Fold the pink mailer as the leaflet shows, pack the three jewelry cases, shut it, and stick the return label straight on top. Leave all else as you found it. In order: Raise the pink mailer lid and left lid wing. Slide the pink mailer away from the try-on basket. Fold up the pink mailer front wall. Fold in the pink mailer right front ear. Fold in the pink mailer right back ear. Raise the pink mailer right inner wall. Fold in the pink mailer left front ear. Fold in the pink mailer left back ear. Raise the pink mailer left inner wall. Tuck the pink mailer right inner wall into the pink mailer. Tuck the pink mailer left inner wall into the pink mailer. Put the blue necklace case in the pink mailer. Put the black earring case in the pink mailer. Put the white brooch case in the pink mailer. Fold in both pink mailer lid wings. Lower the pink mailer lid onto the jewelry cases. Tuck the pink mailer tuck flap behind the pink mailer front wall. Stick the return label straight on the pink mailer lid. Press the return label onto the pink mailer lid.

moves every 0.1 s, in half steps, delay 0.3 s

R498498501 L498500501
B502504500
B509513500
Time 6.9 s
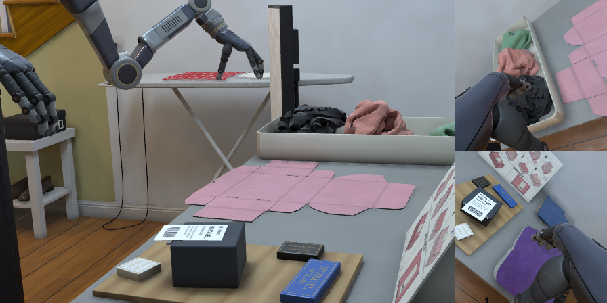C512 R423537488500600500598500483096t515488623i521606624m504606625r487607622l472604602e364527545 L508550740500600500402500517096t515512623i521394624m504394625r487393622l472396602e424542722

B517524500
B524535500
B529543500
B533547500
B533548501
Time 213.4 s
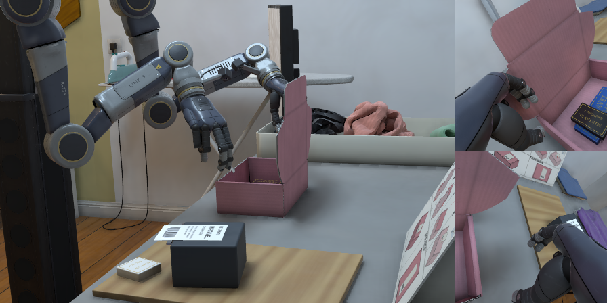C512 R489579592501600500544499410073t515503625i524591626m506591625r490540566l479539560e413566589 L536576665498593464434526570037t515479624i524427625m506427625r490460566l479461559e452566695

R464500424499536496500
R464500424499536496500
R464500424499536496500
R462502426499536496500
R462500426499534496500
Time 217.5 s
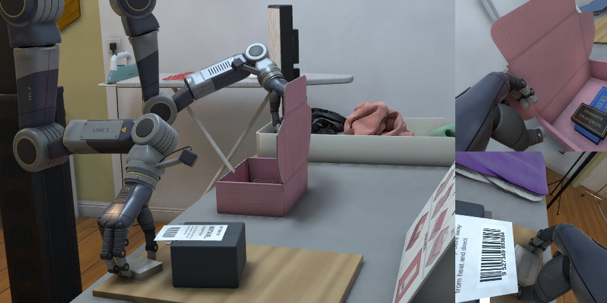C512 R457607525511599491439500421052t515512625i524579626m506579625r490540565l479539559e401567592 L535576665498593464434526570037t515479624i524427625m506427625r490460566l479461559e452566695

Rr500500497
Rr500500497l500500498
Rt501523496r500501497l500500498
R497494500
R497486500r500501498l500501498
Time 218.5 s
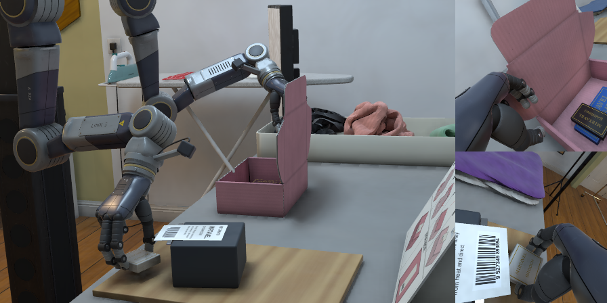C512 R456601525511599491439500421050t515512624i523578625m506578625r490541557l479540552e401567592 L536576665498593464434526570037t515479624i524427625m506427625r490460566l479461559e452566695

R517436545500478500500r500501499l500501499
R530462558500468500500
R534482563500464500500
R535494564500464500500
R537498563500462500500
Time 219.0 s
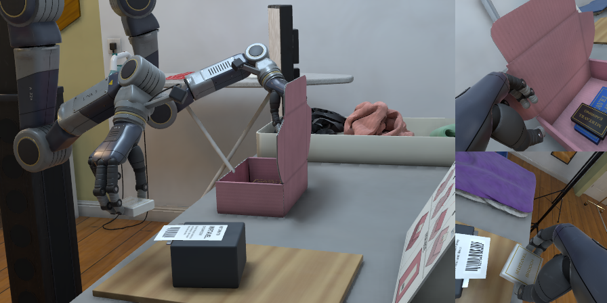C512 R456579535513599493452500413050t515512624i523578625m506578625r490542556l478542551e401567592 L536576665498593464434526570037t515479624i524427625m506427625r490460566l479461559e452566695

R535500561500462500500
R537500560502464499500
R537500563502464499500
R537498563500464500500
R535498561500464500500
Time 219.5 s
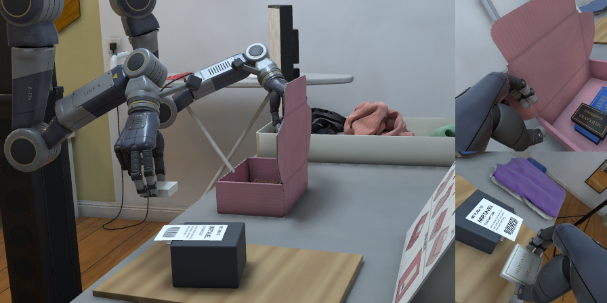C512 R465578551514599497481499402050t515512624i523578625m506578625r490543556l478542551e396566592 L535576665498593464434526570037t515479624i524427625m506427625r490460566l479461559e452566695

R537498560502462499500
R538498562502462499500
R537498563500464500500
R535500561500464500500
R537500560502464499500
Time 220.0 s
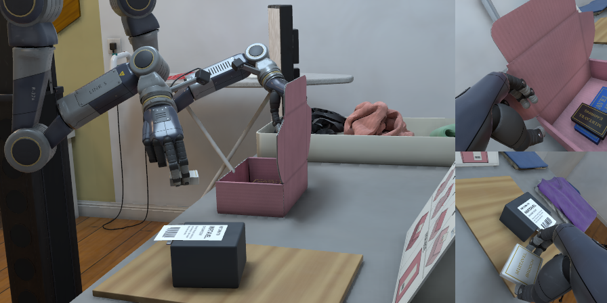C512 R477578570514599502520500402050t515512624i523578625m506578625r490543556l478542551e396567590 L536576665498593464434526570037t515479624i524427625m506427625r490460566l479461559e452566695

R538500562502464499500
R538498564500462500500
R542500566500462500500t500523496m500488497r500501500
R545502567502464499500
R546502568502464499500
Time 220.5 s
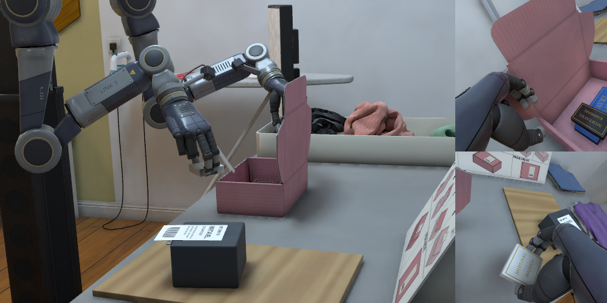C512 R488578587512599507552500415050t515512624i523578625m506578625r490543556l478542551e402567589 L536576665498593464434526570037t515479624i524427625m506427625r490460566l479461559e452566695

R547502570500464500500
R547504570500464500500
R547504570502464499500
R547504570502464499500
R547506570502462499500
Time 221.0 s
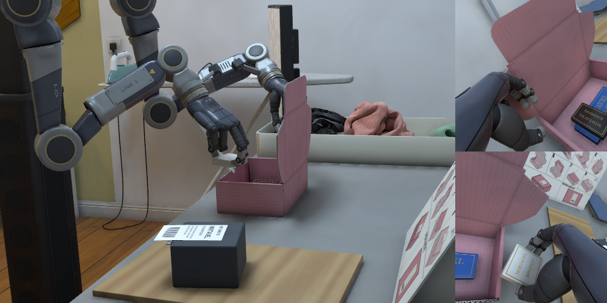C512 R501579606508599510578500437050t514512624i523578625m506578625r490543556l478542551e413566589 L536576665498593464434526570037t515479624i524427625m506427625r490460566l479461559e452566695

R542524564502466499500
R535552551502474499500
R522578534502482499500
R505594513
R497582500
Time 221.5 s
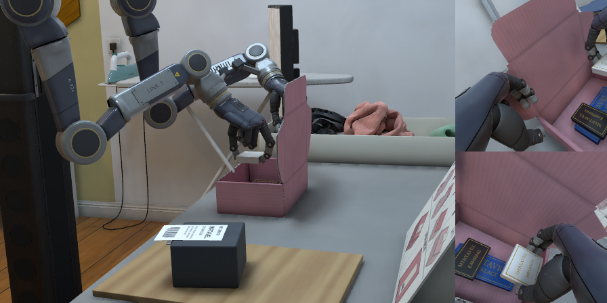C512 R513584623505599512593500463050t514512624i523578625m506578625r490543556l478542551e422565590 L536576665498593464434526570037t515479624i524427625m506427625r490460566l479461559e452566695

R496548495
R498524497t502523497
R499518498
R497514500
R496506498
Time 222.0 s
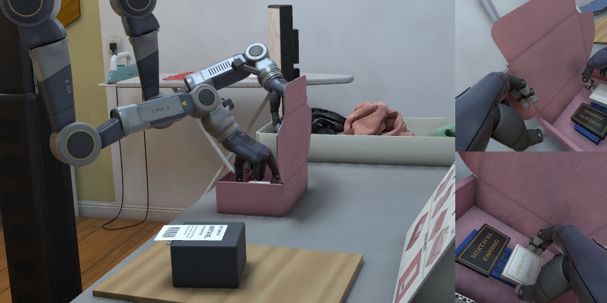C512 R515602626504599513595500468050t514512624i523578625m506578625r490543556l478542551e419565590 L535576665498593464434526570037t515479624i524427625m506427625r490460566l479461559e452566695

hold
hold
Rt503524496i499489499
Rt501512499i500494500m500494499
Rt499500500i500499500m500499500
Rt499498500i500501500m500501500
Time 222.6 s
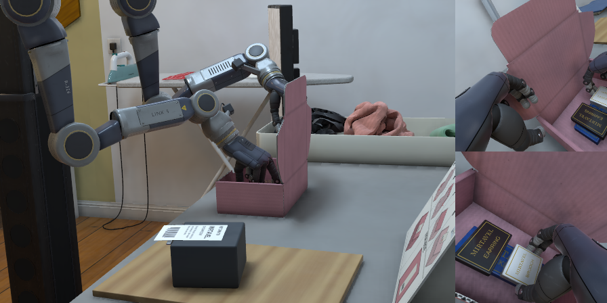C512 R515605626504599513595500468050t514512624i523578625m506578625r490543556l478542551e418565590 L536576665498593464434526570037t515479624i524427625m506427625r490460566l479461559e452566695

Rt500498500i500503500m500503500
Rt500497500i500504500m500504500
Rt501494500i500508500m500508500r500499502l500499501
Rt501496500m500507500r500500504l501498505
Rr500499504l500499504
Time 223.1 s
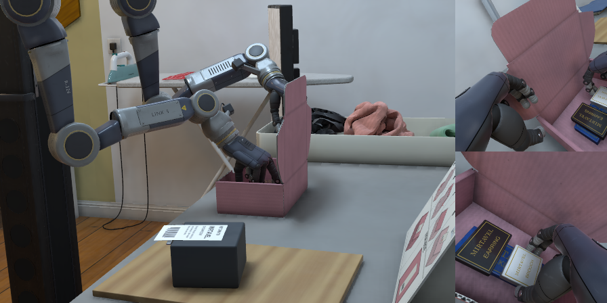C512 R515605626504599513595500468055t514509625i524580626m506580625r490543556l478542551e418565590 L536576665498593464434526570037t515479624i524427625m506427625r490460566l479461559e452566695

Rr500497504l501498504
Rt500501500r500497504l501499504
Rr500499505l501500504
hold
Rr500500502
